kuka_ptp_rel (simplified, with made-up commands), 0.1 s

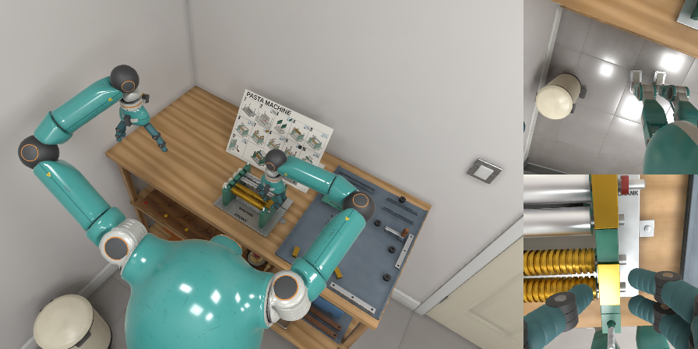R joints 105 51 -79 104 -80 86 1, 440 -80 137, 1 0 -100, -27 -96 0, 26, tips 0 -22 146, 12 21 147, -12 21 147. L joints 151 93 -99 102 -52 115 -46, 331 330 408, 0 0 -100, 0 -100 0, 126, tips 0 75 145, 12 -74 147, -12 -74 147. Torso joints 470. Base. Camera -330 -218 1249, 61 14 -78, 30 -95 6

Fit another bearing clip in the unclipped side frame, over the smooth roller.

R: PTP_REL {A1 -1.03, A2 3.43, A3 0.55, A4 3.30, A5 -0.06, A6 -0.10, A7 -3.13}
R: GRIP(25.7)
L: PTP_REL {A1 0.00, A2 -0.11, A3 0.00, A4 -0.03, A5 0.03, A6 -0.03, A7 0.06}
